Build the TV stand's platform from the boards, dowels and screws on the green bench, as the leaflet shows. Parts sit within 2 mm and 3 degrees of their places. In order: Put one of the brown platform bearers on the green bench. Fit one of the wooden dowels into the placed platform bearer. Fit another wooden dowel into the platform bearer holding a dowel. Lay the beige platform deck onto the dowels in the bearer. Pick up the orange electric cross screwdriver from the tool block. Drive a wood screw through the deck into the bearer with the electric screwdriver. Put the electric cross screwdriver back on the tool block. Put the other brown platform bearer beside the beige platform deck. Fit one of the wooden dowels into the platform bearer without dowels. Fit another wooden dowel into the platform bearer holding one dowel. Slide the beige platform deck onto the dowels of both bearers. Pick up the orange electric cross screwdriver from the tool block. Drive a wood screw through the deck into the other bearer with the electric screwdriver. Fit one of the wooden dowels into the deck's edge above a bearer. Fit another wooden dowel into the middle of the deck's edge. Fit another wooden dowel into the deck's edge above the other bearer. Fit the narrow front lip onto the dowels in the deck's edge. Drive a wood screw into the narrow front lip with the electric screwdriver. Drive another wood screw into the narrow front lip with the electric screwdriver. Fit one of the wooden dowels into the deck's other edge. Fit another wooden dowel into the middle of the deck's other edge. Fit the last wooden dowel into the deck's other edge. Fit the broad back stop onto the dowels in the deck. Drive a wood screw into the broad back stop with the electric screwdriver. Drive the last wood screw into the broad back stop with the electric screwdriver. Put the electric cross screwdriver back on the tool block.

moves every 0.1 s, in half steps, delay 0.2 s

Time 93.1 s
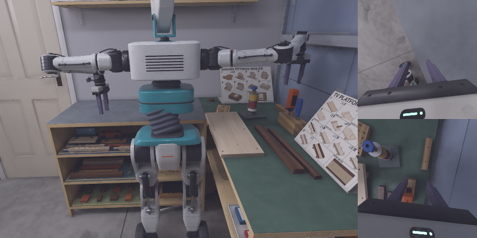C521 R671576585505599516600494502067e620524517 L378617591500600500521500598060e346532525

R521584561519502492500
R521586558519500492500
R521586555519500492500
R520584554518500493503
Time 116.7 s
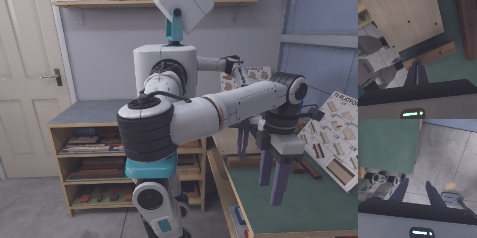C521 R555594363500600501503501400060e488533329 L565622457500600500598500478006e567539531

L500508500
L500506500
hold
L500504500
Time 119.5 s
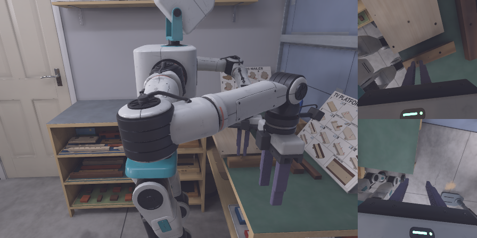C521 R555594363500600501503501400060e488533329 L565621457500600500598500478010e567539531

L500502500
L500508500
L500516500
L500518500
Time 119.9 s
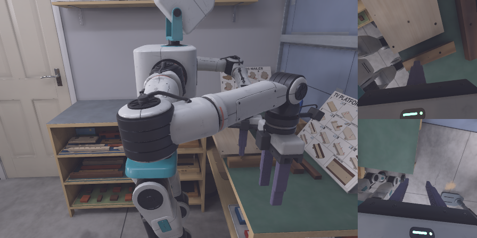C521 R555594363500600501503501400060e488533329 L565622457501600500598500479000e567539531

L500522500
L500528500
L500528500e499508496
L500528500
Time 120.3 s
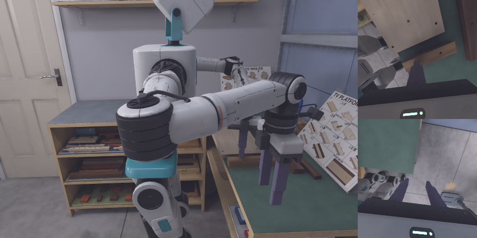C521 R555594363501600501503500400060e488533329 L565623457501600500598499478000e567540530

L500528500
hold
L500528500500500503500
hold
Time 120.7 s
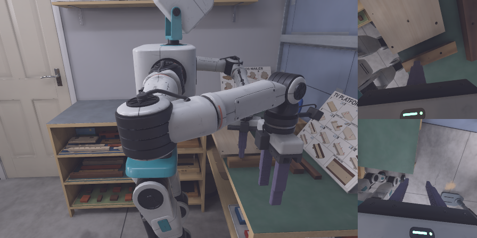C521 R555594363501600500503500400060e488533329 L565624457501600500598499478000e567540530

hold
L500510500
L500492506
L503476534
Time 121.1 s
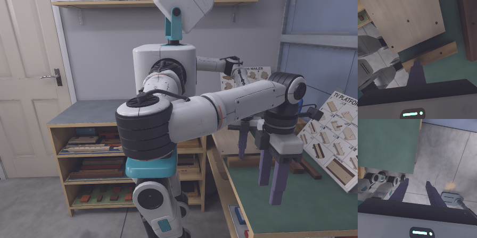C521 R555594363501600501503500400060e488533329 L565624457500600500598500478000e567540530

L506466569
L506470593
L508478601500500500510e478474603
L508482604500500500507e470474600
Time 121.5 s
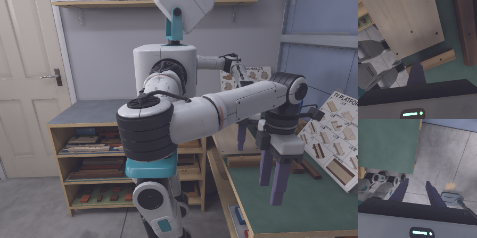C521 R555594363500600501503501400060e488533329 L565618467500600500598500478000e566537538

L508482604
L508486607
L508488607
L508490607501500502504
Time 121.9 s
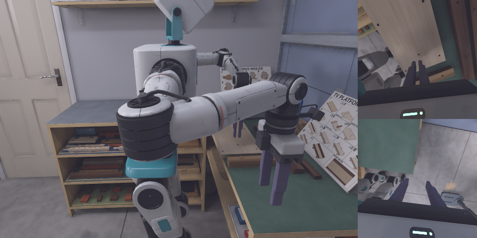C521 R555594363500600501503501400060e488533329 L567614490501600499598499479006e560532561

L508490607
L508492607503500500500e429488571
L506494605503500500503e427490563
L509496606e423496558
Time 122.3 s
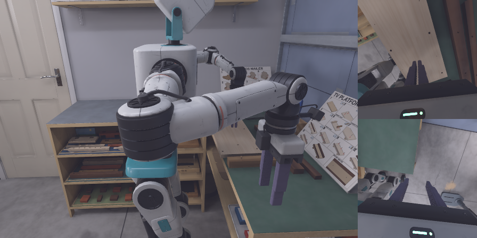C521 R555594363500600501503501400060e488533329 L569612513500600499598500479006e545531581

L508498607e419500554
L509500608
L508502607502500499503
L509502606
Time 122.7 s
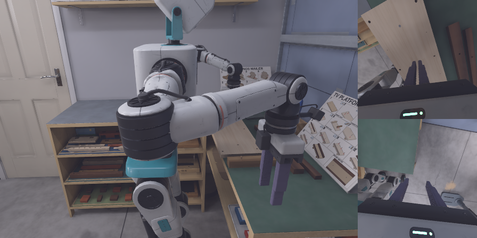C521 R555594363500600501503501400060e488533329 L570611537500600499598500479008e528529595

L509502606501500502500
L508504607501500502500
L508508607
L508510607
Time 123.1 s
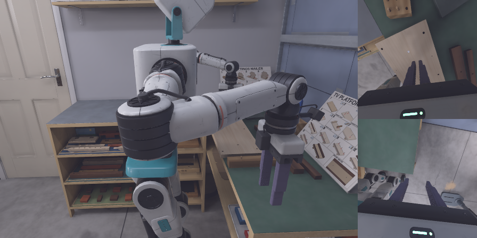C521 R555594363500600501503501400060e488533329 L572611560500600499598500478011e512531601

L508510607502500499503
L508512607
L509514606503500500504
L508514604
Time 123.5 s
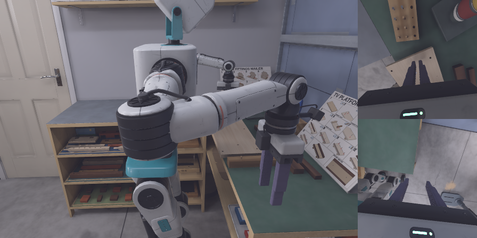C521 R555594363500600501503501400060e488533329 L573614583500600499598500479011e503532603

L508516604502500499505
L508516601
L509514590
Re502500499 L506510569e519496497
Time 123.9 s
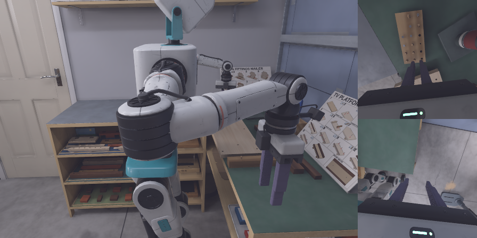C521 R555594363500600501503501400060e488533329 L575617606500600499598500479016e502533604

L504508544
L503502521
hold
L501500502
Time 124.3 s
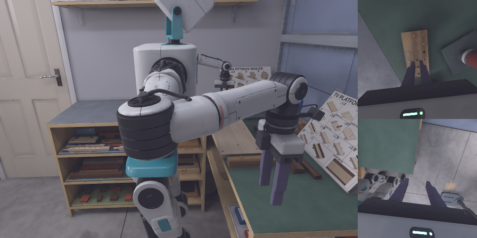C521 R555594363500600501503501400060e488533329 L576619619500600500598500478016e505532603

hold
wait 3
L500512500
L500524500
L500530500
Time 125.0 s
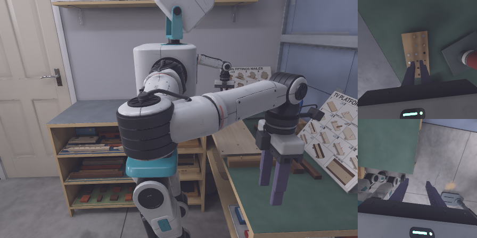C521 R555594363500600501503501400060e488533329 L576619620500600500598500478016e505532603

L500526500
L500514500
hold
L500500500
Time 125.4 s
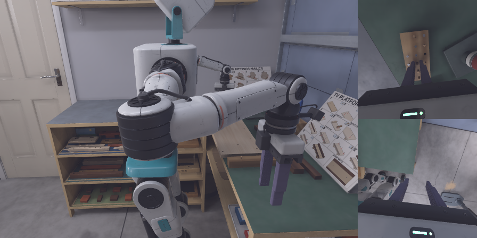C521 R555594363500600501503501400060e488533329 L576625620500600500598500478016e507533603

L500500500500500500484
hold
hold
hold
hold
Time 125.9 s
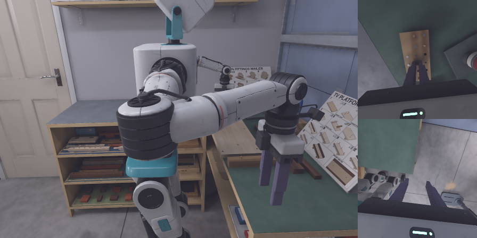C521 R555594363500600501503501400060e488533329 L576625620500600500598500478007e507534603

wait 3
L500484500
L500468497
L502456477
L502454453
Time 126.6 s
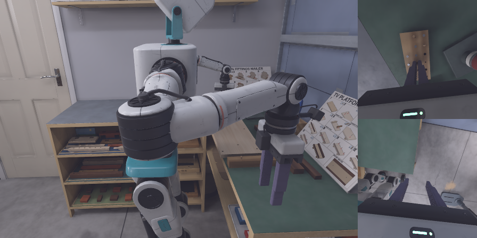C521 R555594363500600501503501400060e488533329 L576623620500600500598500478006e507533603

L504462425
L507472404
L507478394
L507478391
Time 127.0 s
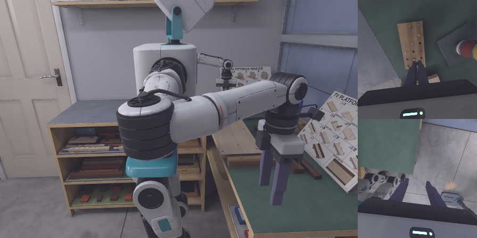C521 R555594363500600501503501400060e488533329 L577614607500600501598500479006e503532603

L507482391
Re502500499 L507484391e533490493
L505486390e538488489
L508486390e548490485
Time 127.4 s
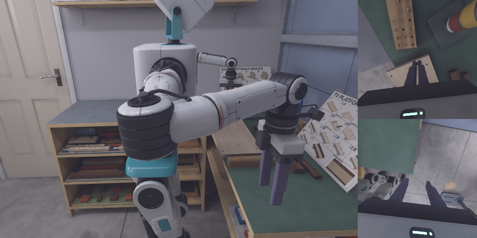C521 R555594363500600501503501400060e488533329 L579610584500600501598500479006e506531603

L505490390e555492481
L507492391e560492478
L507496391e562490473
L507498391
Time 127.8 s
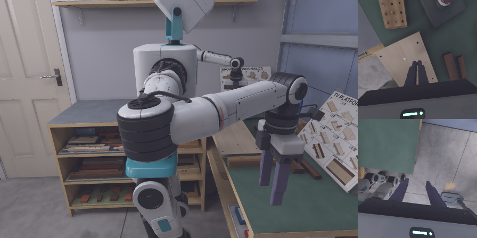C521 R555594363500600501503500400060e488533329 L580607560500600501598500479006e516529600

L507498391
L507500388
L507502388
L507504391
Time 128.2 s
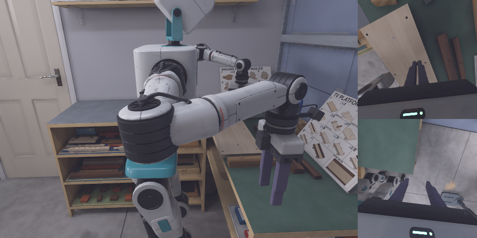C521 R555594363500600501503501400060e488534329 L582606536500600501598500479006e531527593

L507506391e569494433
L507510391
L507512391
L507514391
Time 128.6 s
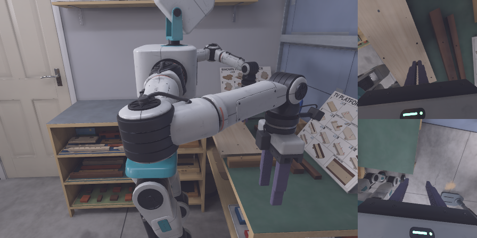C521 R555594363500600500503500400060e488534329 L583607512500600501598500478006e547527579

L508516393
L508518393e544512407
L507520391e537512402
L507522394e530514403
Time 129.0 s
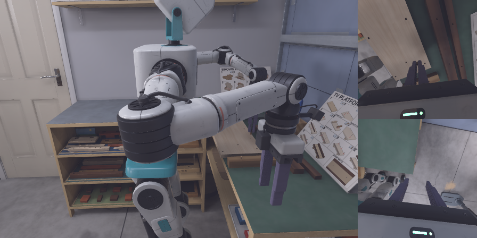C521 R555594363500600500503500400060e488534329 L585611488499600501598501479006e560529560

L508524398
L507520407
L504516428
L502510453
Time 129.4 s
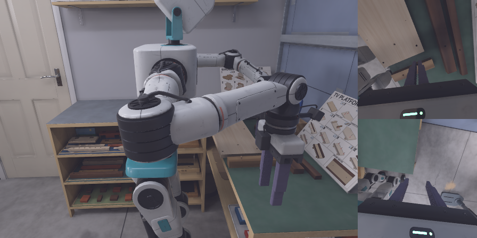C521 R555594363500600500503500400060e488533329 L586616466499600501598501478006e567532539

L502506477
hold
hold
hold
